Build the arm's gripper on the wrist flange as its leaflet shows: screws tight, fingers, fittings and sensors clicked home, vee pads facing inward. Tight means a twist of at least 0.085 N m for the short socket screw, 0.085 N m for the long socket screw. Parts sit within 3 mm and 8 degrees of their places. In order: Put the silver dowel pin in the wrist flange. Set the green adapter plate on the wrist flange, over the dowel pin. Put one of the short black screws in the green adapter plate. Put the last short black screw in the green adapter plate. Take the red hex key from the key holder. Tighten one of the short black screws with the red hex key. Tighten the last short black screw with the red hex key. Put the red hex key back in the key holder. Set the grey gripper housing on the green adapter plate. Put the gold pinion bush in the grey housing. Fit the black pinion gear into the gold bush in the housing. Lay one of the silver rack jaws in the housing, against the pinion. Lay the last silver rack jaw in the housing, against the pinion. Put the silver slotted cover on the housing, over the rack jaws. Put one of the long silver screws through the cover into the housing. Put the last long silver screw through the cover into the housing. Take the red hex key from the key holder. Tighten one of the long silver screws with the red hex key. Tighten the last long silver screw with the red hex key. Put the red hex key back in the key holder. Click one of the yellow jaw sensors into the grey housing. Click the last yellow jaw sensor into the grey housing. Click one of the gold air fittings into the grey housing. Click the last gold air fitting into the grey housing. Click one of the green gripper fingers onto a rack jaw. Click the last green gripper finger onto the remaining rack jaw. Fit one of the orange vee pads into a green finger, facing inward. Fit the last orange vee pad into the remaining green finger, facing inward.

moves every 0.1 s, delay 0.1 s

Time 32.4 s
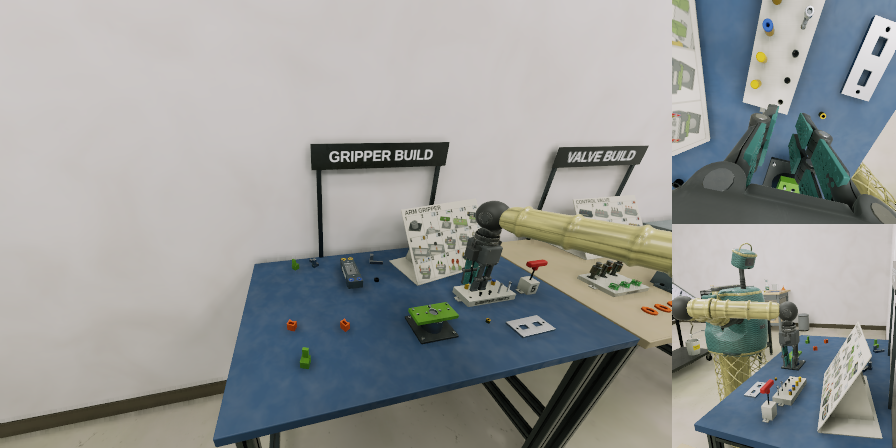C523 R616616403499600500520500402026e664551294

R508511505e501507502
R501507502
R499503500
hold
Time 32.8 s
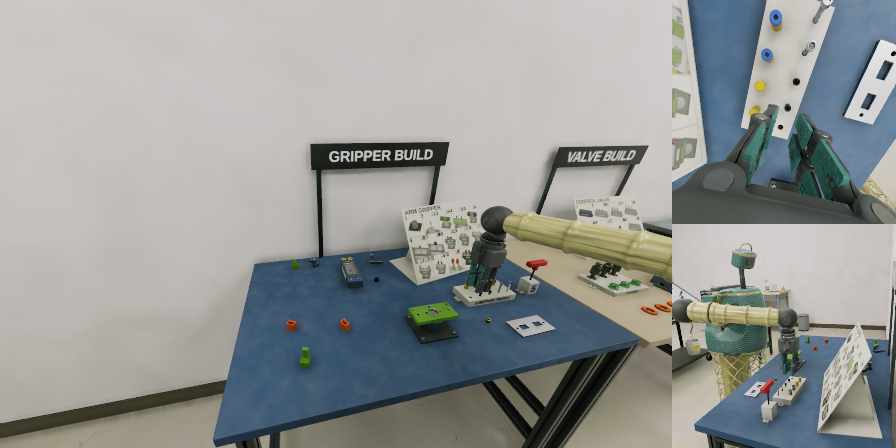C523 R620620406500600500520500402026e665553295

R498499500
hold
hold
hold
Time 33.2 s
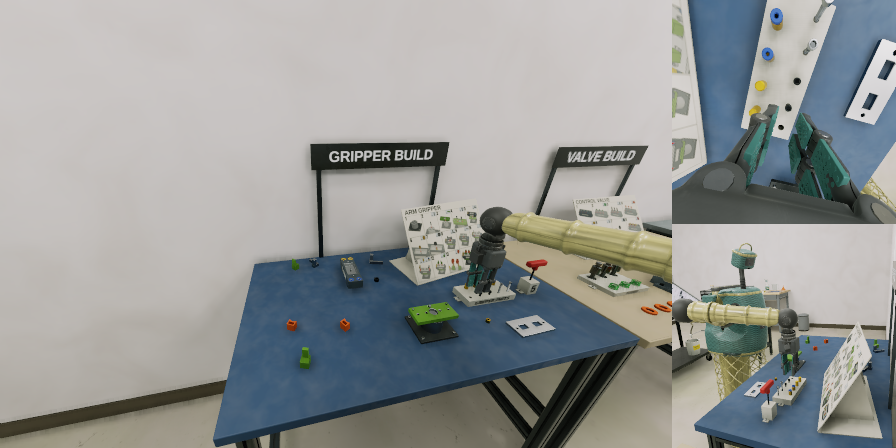C523 R620621406500600500520500402026e665553295

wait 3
R500509500
R500517500
R499516500500501500500
R500508499
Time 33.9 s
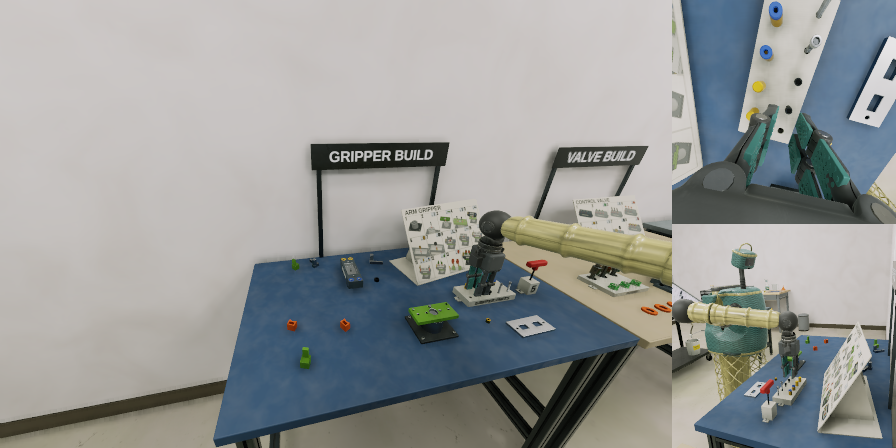C523 R620625406500600500521500402026e665554295

R500503498
hold
hold
R499499500500500500474
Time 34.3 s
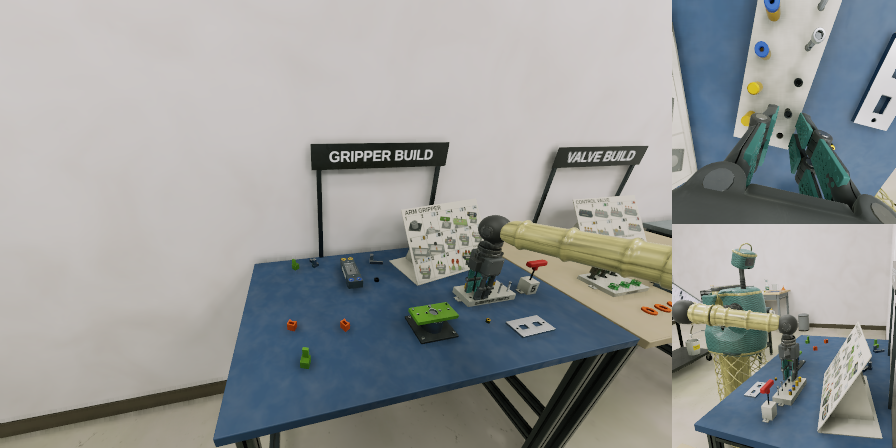C523 R620627405500600500520500402026e665554295

hold
R499499500
hold
hold
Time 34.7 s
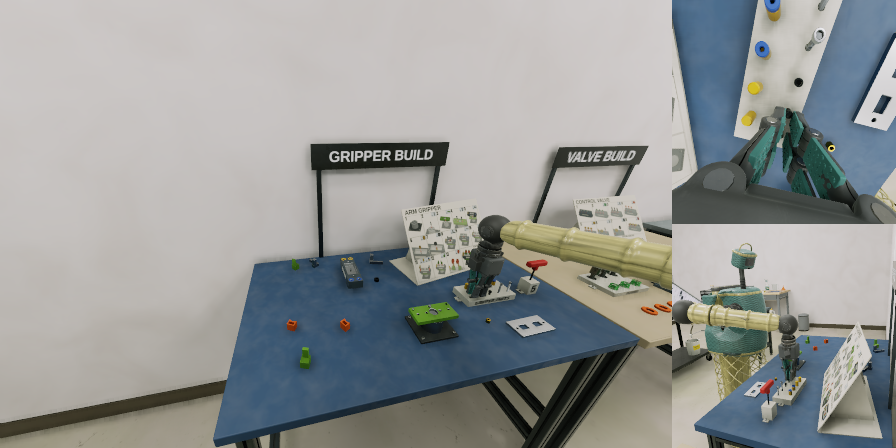C523 R620627406500600500520500402009e665554295

hold
R498486499
R495472498500499500500
R480464491500495500500e499491497
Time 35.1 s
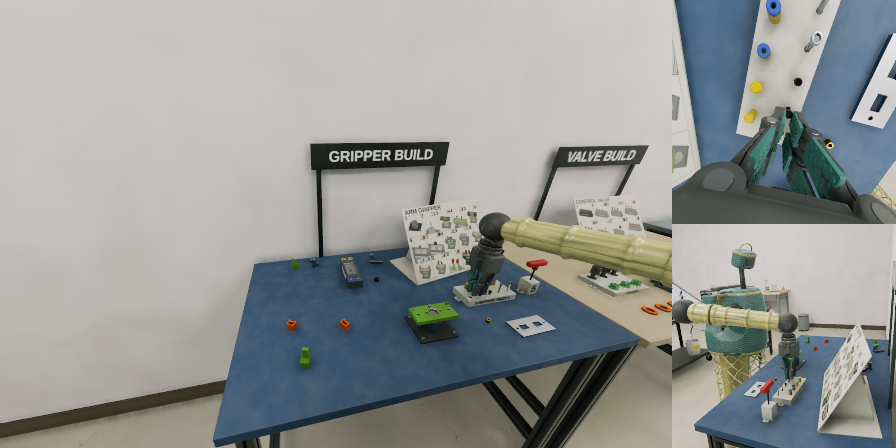C523 R619623405500600500520500402009e665554295

R466465482500491499500e499490496
R456472476500488499500e498489497
R450481472499487500500e497490500
R447489471499486501500e496493503
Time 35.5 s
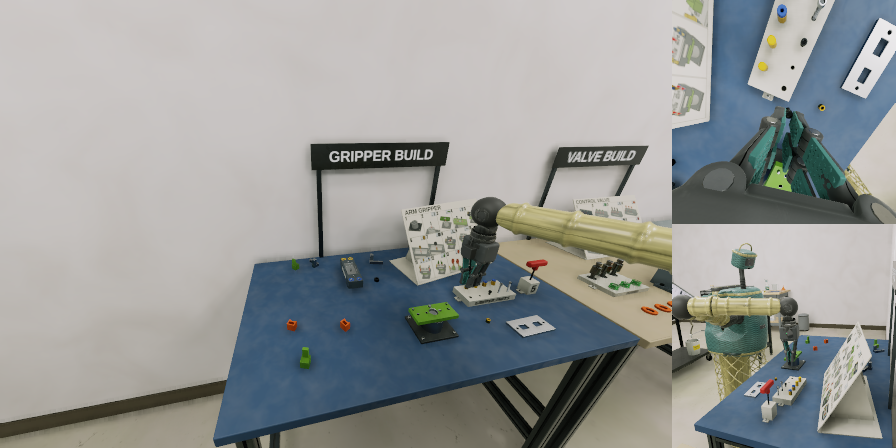C523 R601609395501600501536501407009e664548293

R446494471499486501500
R446497471499486501500
R446498471499486501500
R449501472499487501500e490492512
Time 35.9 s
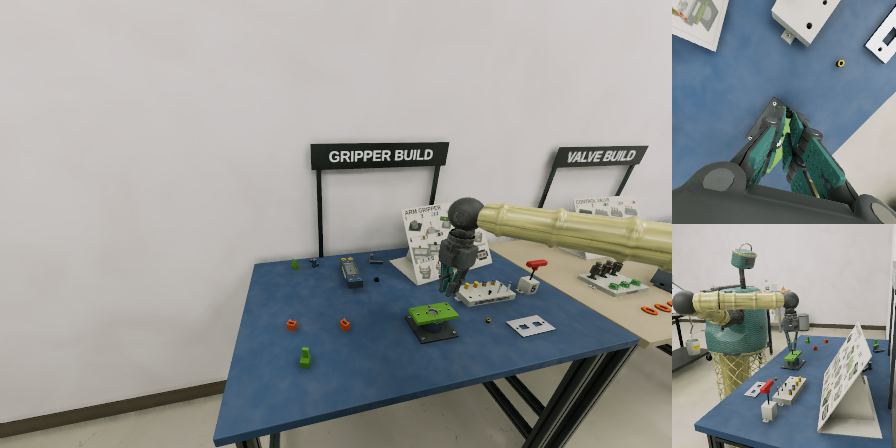C523 R578608383501600501555500417009e661543296

R453505474499488501500e490495513
R466511481499491501500e492498511
R479513489500494501500e494501509
R490511495
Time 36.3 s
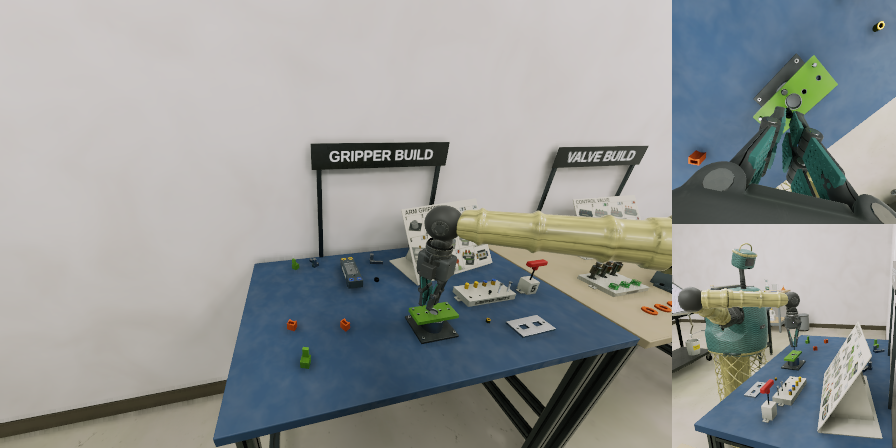C523 R563611374501600500566500425009e657542301

R497508499
hold
hold
hold
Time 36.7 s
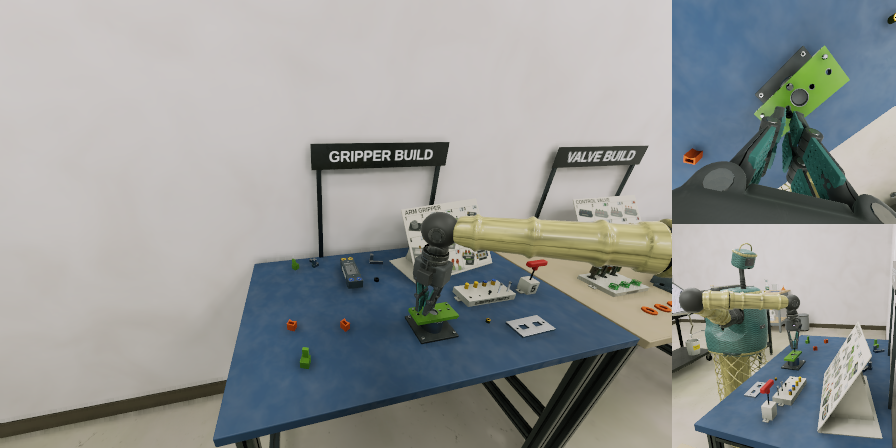C523 R562613374500600500567500425009e657542301

hold
hold
R500500499
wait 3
R499502500
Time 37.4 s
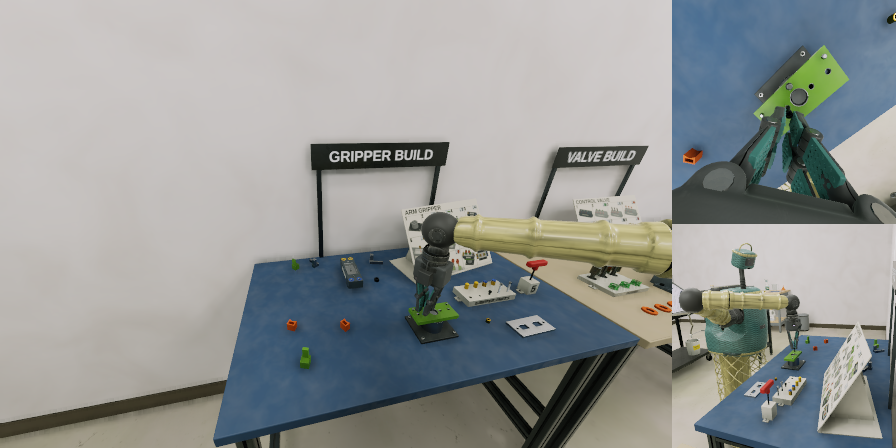C523 R562614374500600500567500425009e657542301

R500504499
R500505499
R499504500
R499504500
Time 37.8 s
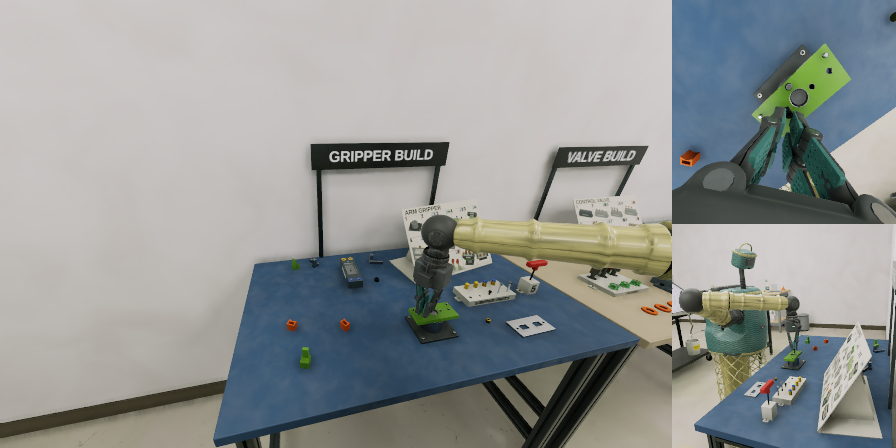C523 R562615374500600500567500425009e657543301

R499504500
hold
hold
hold
R499503500
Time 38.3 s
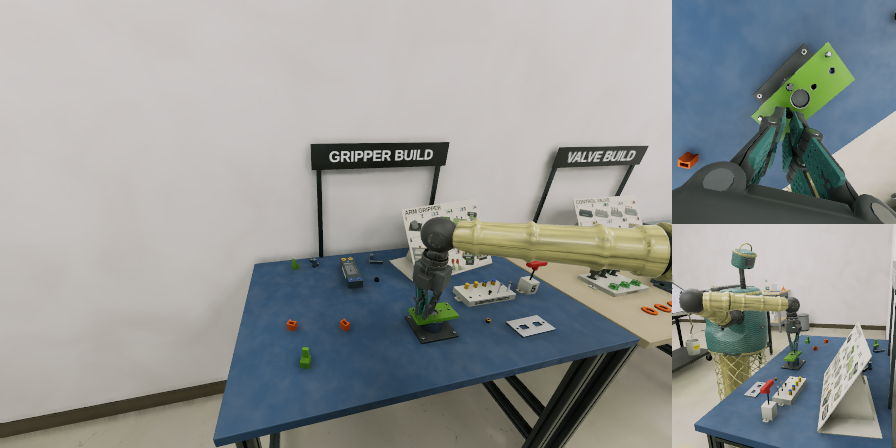C523 R562617374500600500567500425009e657543302

R499507500
R499507500
R500504500
R499501500500499500500
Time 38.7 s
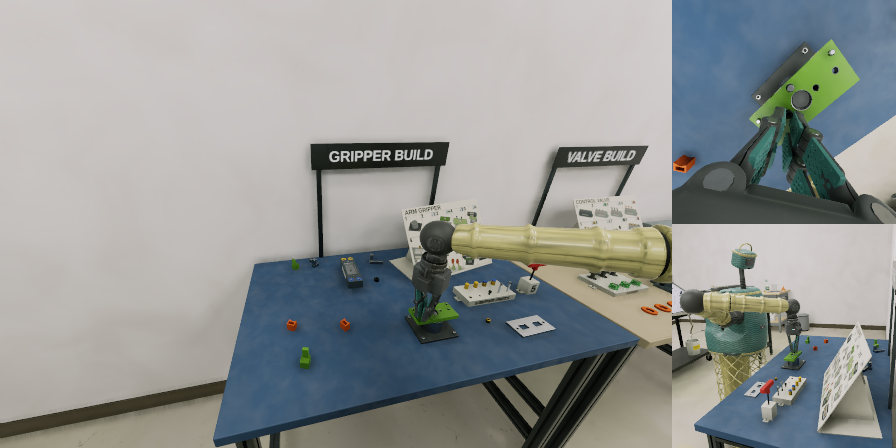C523 R562619374500600500567500425009e657544302

hold
hold
R499501500500500500511
hold
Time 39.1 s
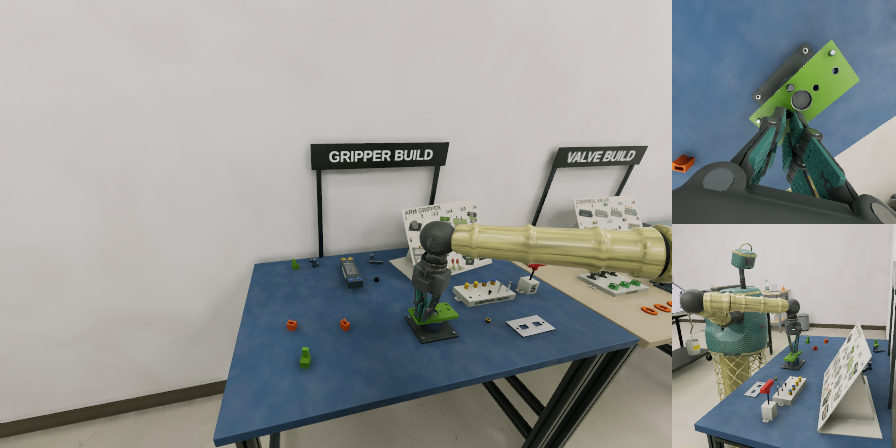C523 R562619374501600501567500426009e657543302

hold
hold
R500499499
hold
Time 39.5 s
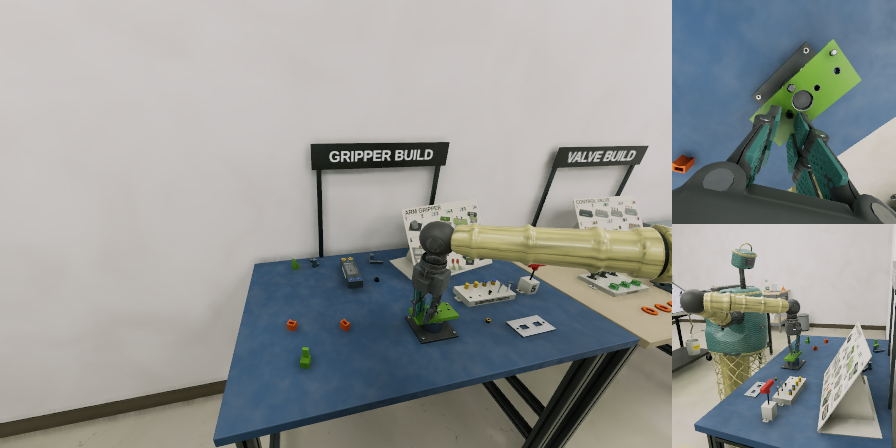C523 R562619374500600500567500426020e657544303

hold
R500500500
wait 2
R505488503
R514477507500500500506e505498491
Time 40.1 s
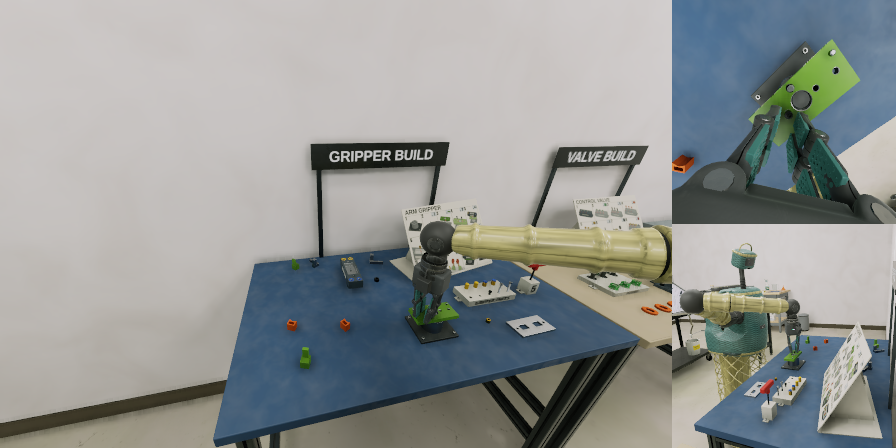C523 R563617374500600500567500426020e657543301

R531479514e511505486
R546487522e513509484
R554494526e514513484
R557498527e512513486
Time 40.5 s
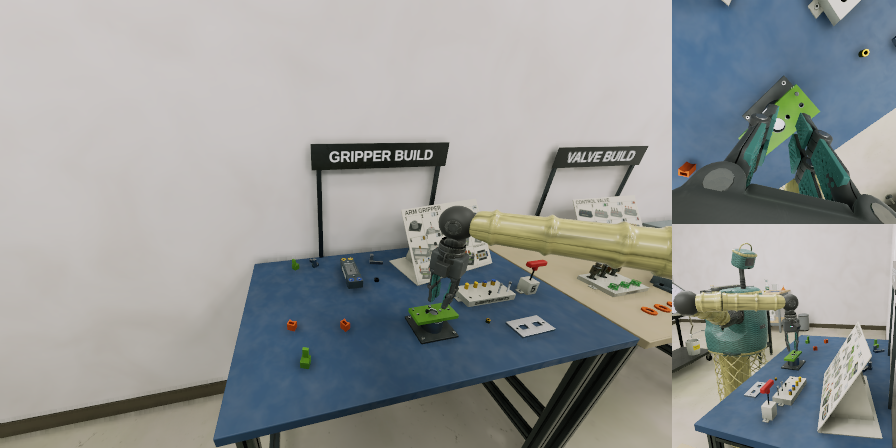C523 R581611383500600500567500426026e663547295

R557501527e510512489
R557503526e508511492
R557505526e506509494
R557506525500501499500e504508496
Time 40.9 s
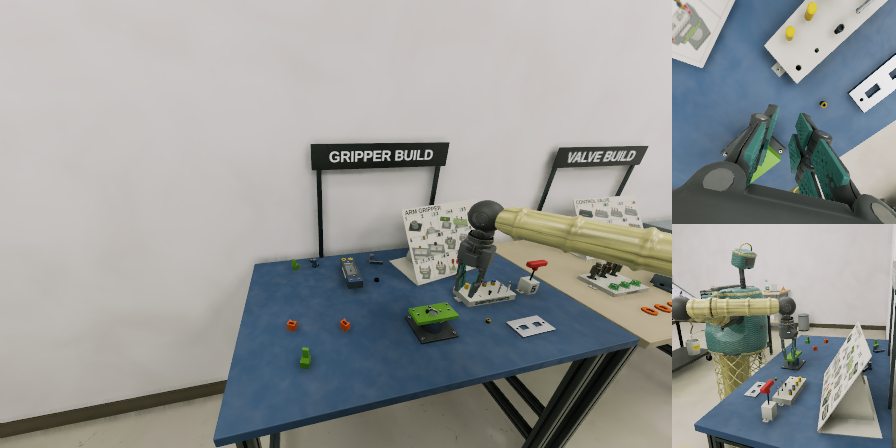C523 R604612393500600500567500426026e666551291

R554507525e503508498
R548510523e501507502
R536515517
R521516510
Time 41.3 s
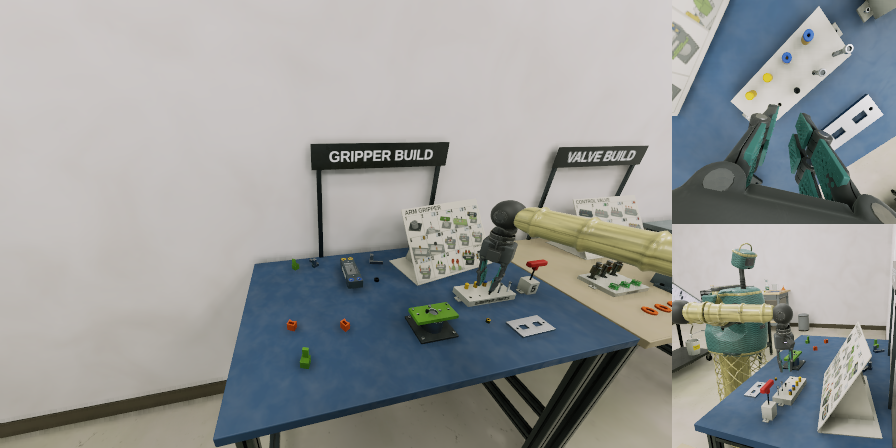C523 R626616403499600499566500425026e667554291

R509512504
R501507501
R498503500
hold
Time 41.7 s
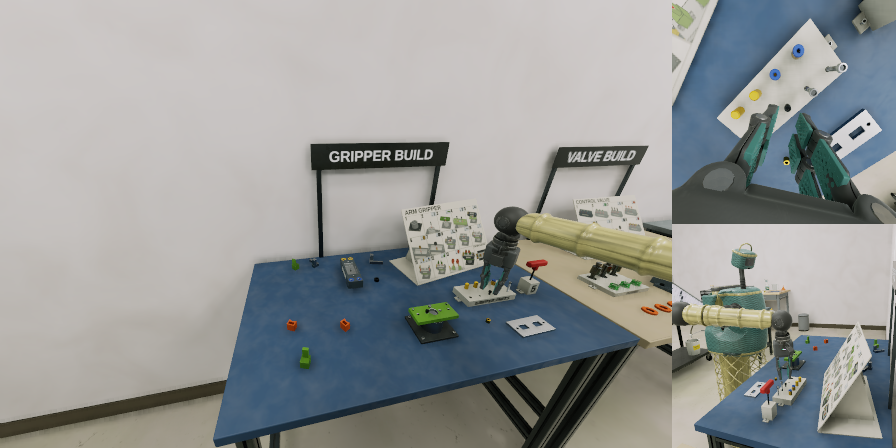C523 R630621405500600500566500425026e667556291

hold
R499499500
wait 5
R499509500
R499517499
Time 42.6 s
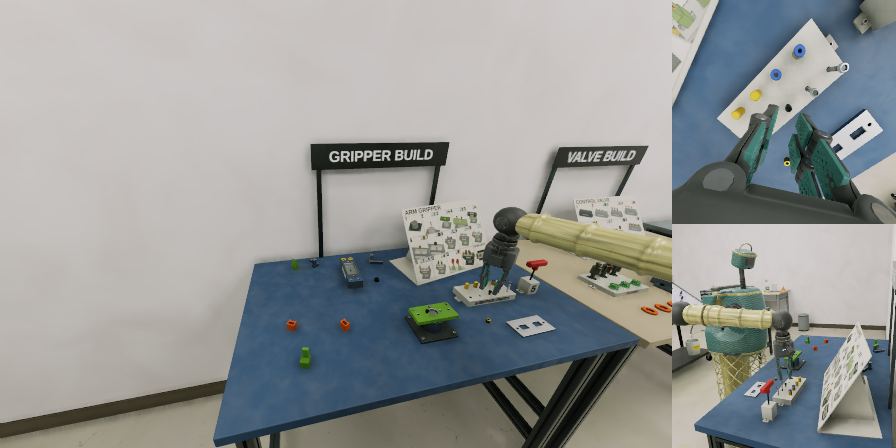C523 R630621405500600500566500425026e667556292

R500516499501500500500
R501508499
R500503499
hold
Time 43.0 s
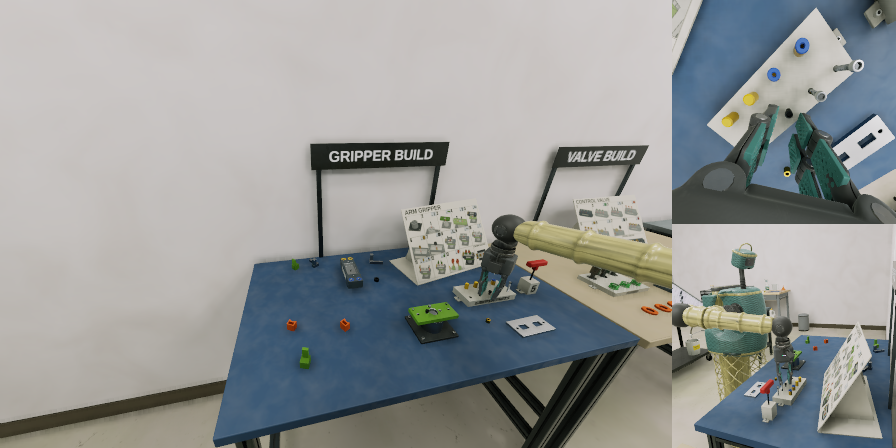C523 R630627405500600500566500425026e668558291

hold
R499499500500500500474
hold
hold
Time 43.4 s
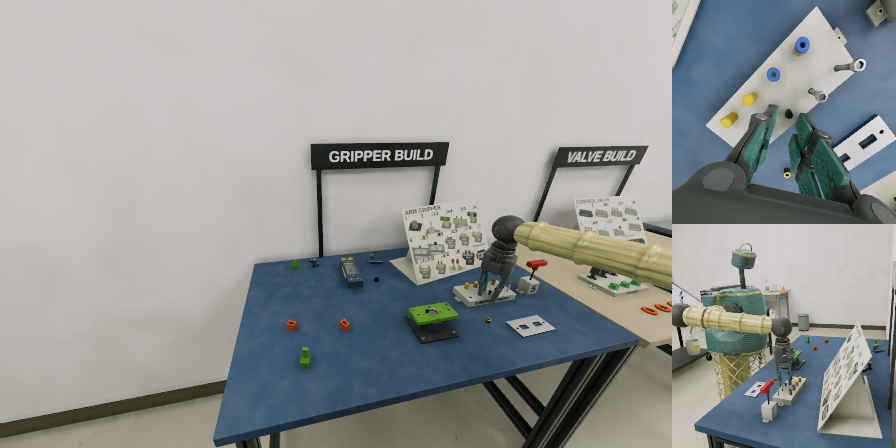C523 R630627405500600500566500425019e668558292

hold
hold
hold
R497487499500499500500
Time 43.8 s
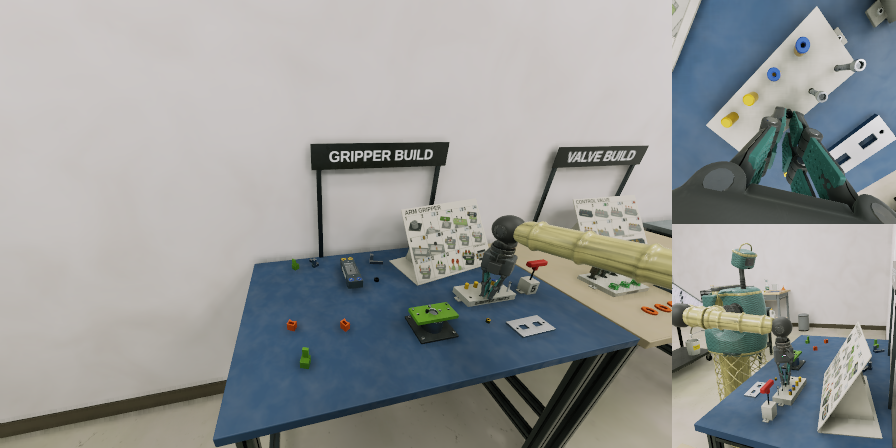C523 R630627405500600500566500425008e668558291

R492475496500497500500e500496498
R478471488500491500500
R464473480500485500500
R455476475499482500500
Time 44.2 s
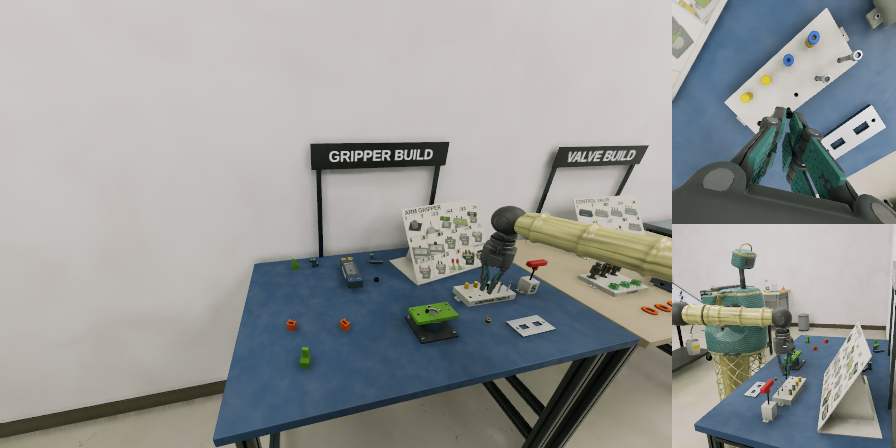C523 R621616400500600501576501435008e668555289

R453481472499480500500e500494497
R452486472499479500500e500496498
R451488472499479501500e498494501
R449489471499479501500e496493504
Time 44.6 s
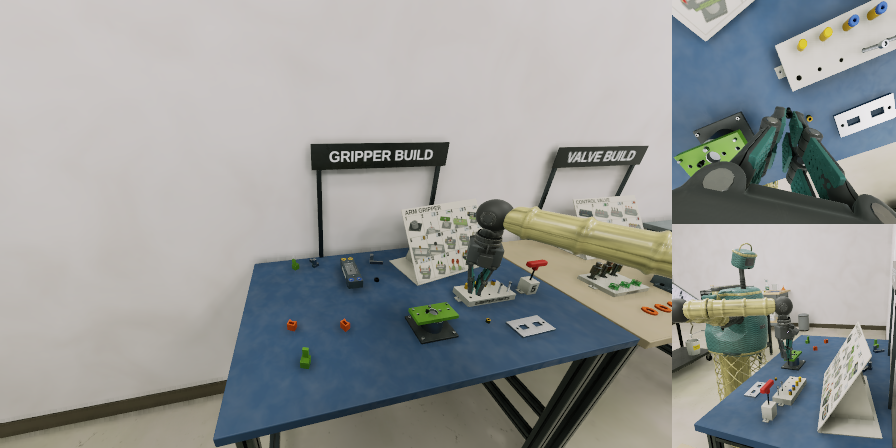C523 R603610390501600501591500457008e668553288

R449492471499479501500
R453499473499481501500
R459505477499483501500
R471512484499488501500
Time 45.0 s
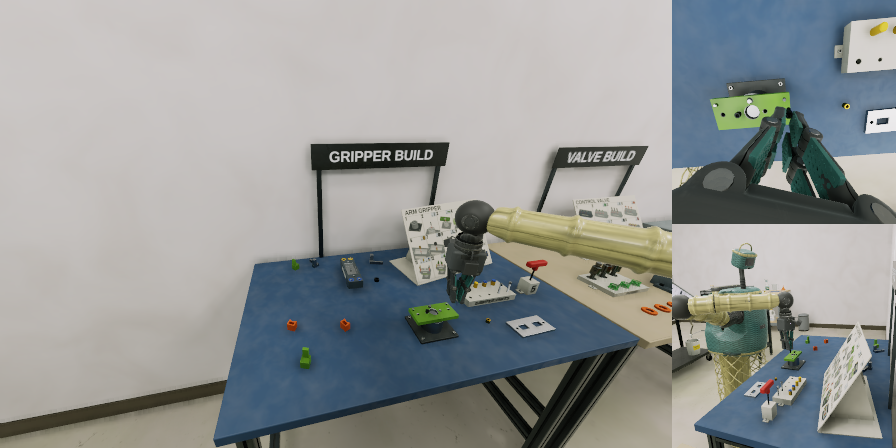C523 R580608376501600501599500489008e665548291

R485515492500494501500
R493513497
R498508499500499500500e500506503
R499503500
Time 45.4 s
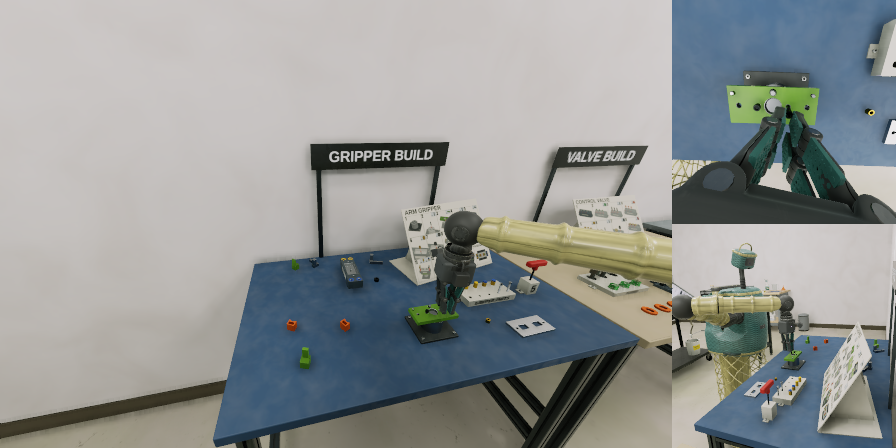C523 R576613374500600501600500495008e665550293

hold
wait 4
R500500499
hold
hold
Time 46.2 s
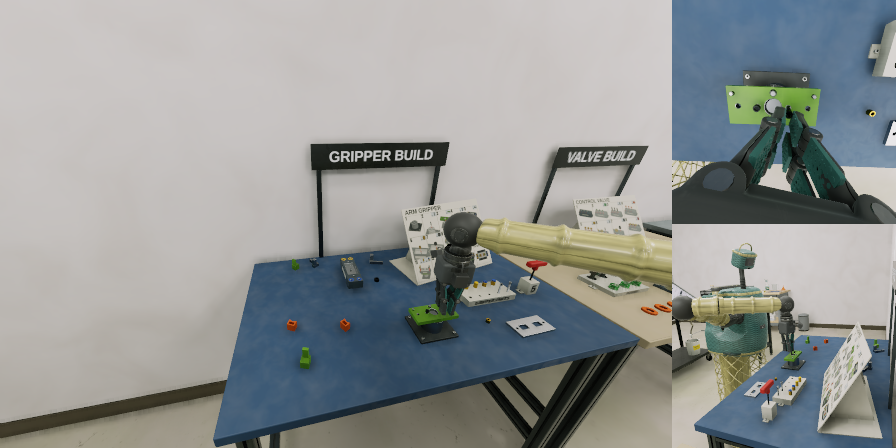C523 R576614374500600501600500495008e665550293

hold
R500501500
R500503500499500500500
R500505500
R499505500
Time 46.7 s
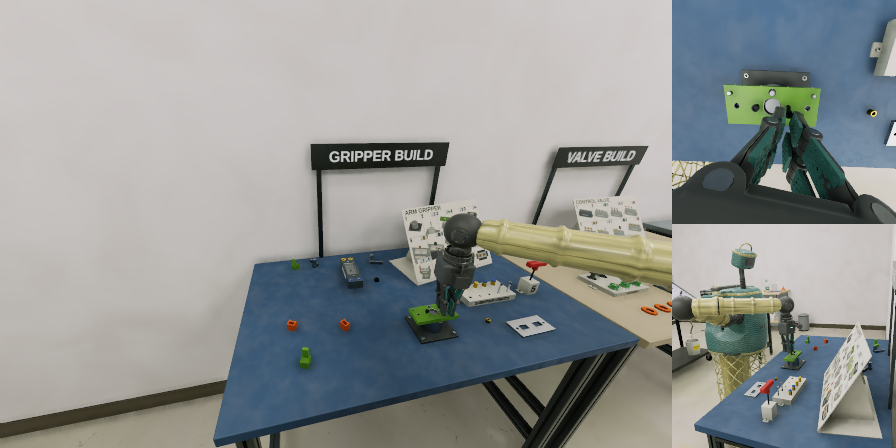C523 R577615374500600500600500495008e665550293

R499504499
R499503499
R500502500
R499501501
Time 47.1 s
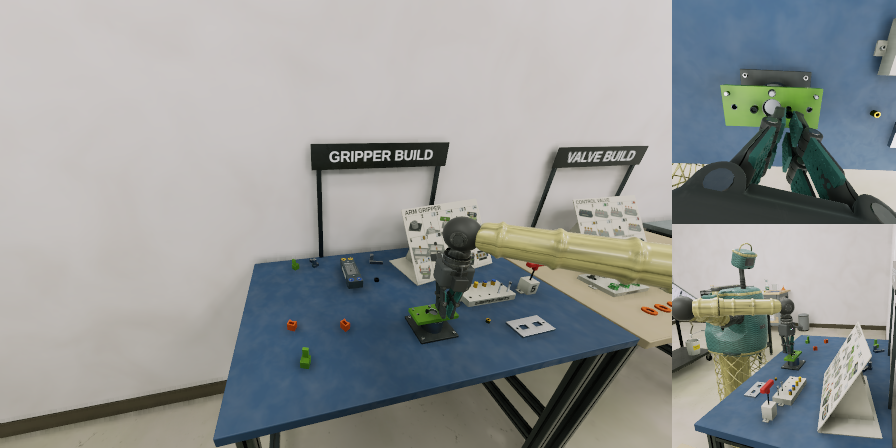C523 R577617374500600500600500495008e665551293

hold
hold
R500503499
R499506500
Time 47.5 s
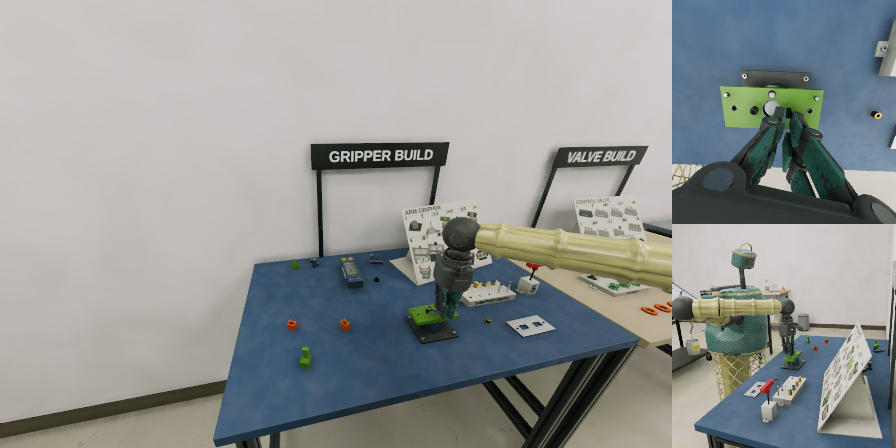C523 R576617374500600500600500495008e665551294

R499506500
R499503500
R499501500
hold
hold
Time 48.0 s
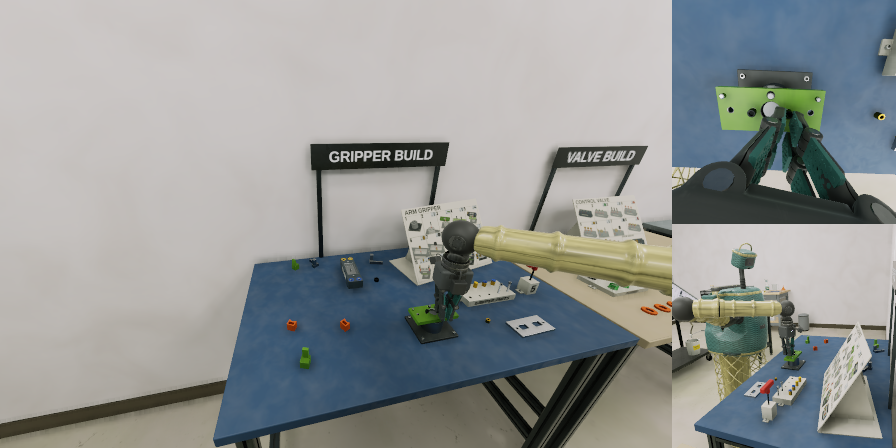C523 R576619375500600500600500495008e665551294

R499501500500500500512
hold
hold
hold
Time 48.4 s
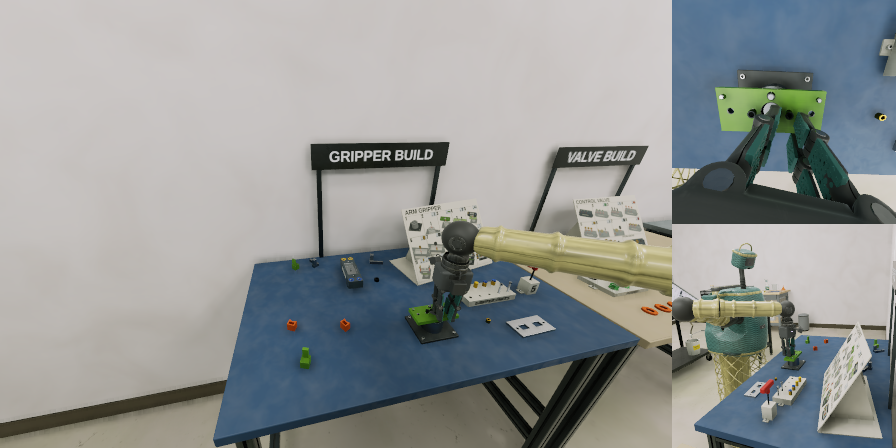C523 R576619375500600500600500495020e665551294

R500499499
hold
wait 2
R504488502500502500500
R512476506500505500536
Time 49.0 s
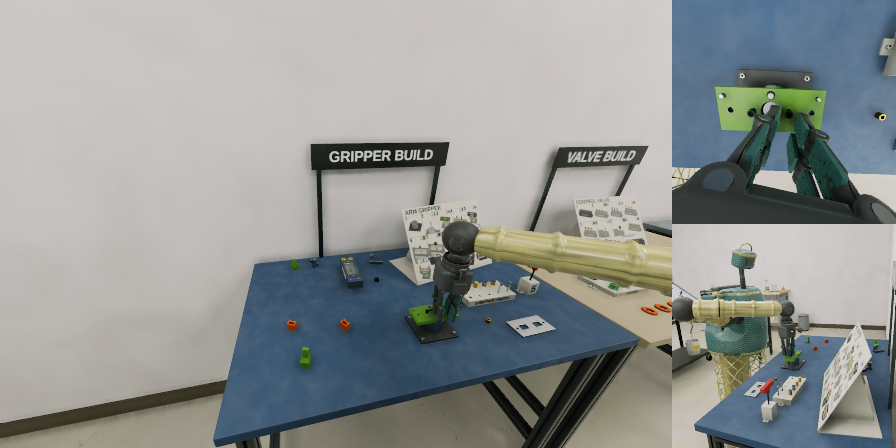C523 R577619374500600500600500495020e665551293

R527473513500511500500
R542476520500517500500e507503487
R550481524500520500500e508507488
R554486525500521499500
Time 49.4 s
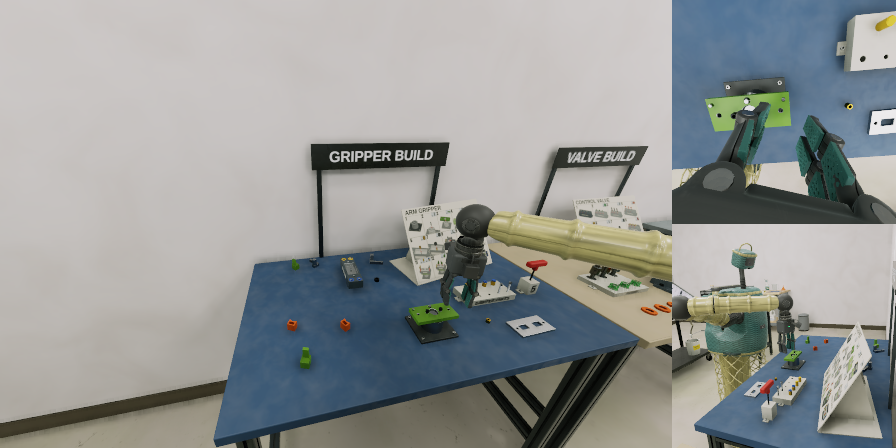C523 R588609380500600500598500479057e667550289

R554489525500521499500
R553490525500520499500
R555490525500521499500e501502499
R555491524500522499500e500502501
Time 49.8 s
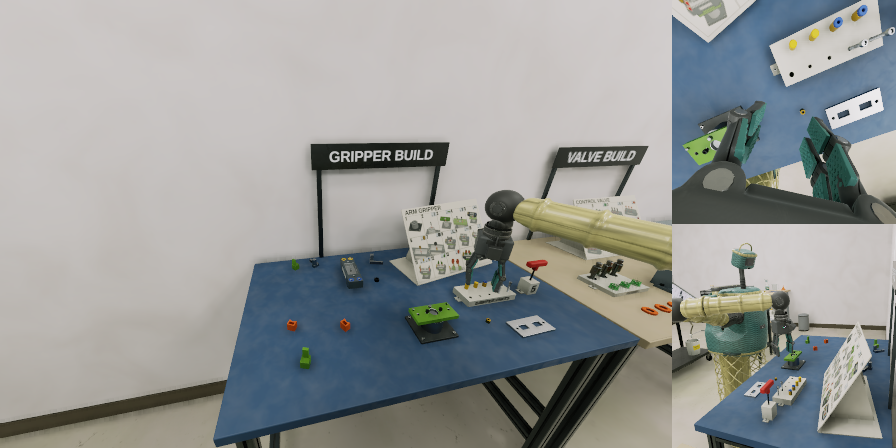C523 R615603392499600500584501446056e669552285

R555491525500522498500e498499503
R554490525501521498500e496496507
R554490526501521498500e495497509
R554490525501521498500
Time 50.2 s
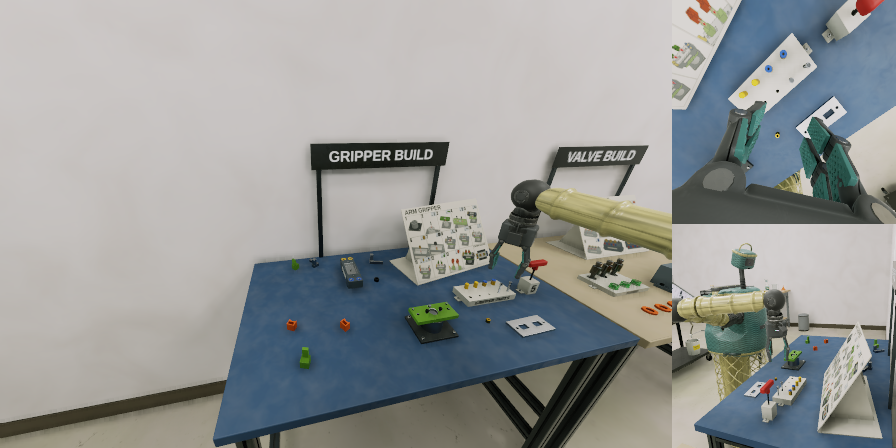C523 R640598403499600499562500422056e668552288

R555491526500521499500
R554492526500521499500
R551496524501521498500
R546499522501519498500e487501523
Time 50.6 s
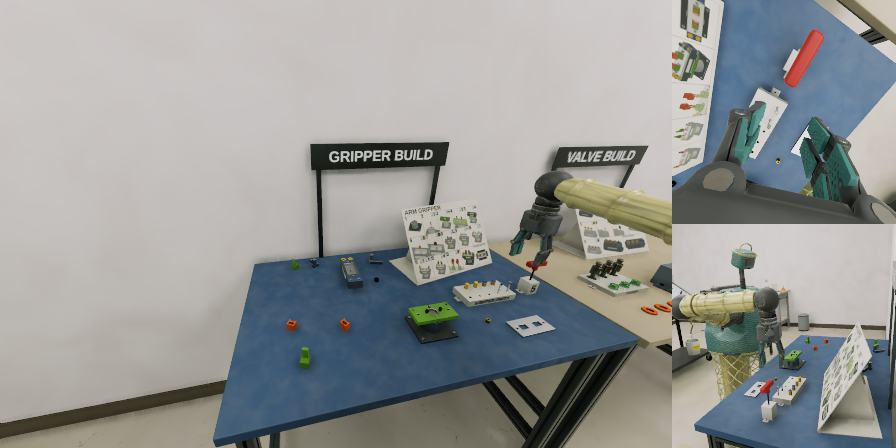C523 R661595413498600499538500407056e664549294

R534506517501513498500
R520512511501508498500
R508510505501504498500
R501506501
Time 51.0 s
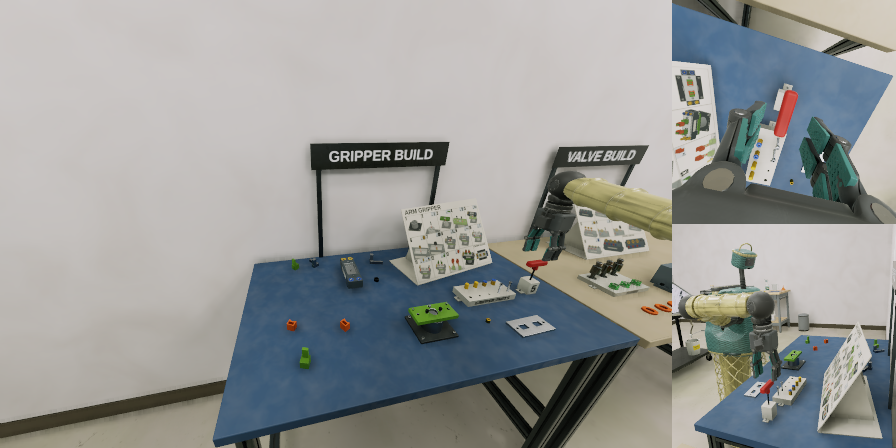C523 R677598421499600500516500401056e659550302

R498503500500500499500
hold
hold
hold
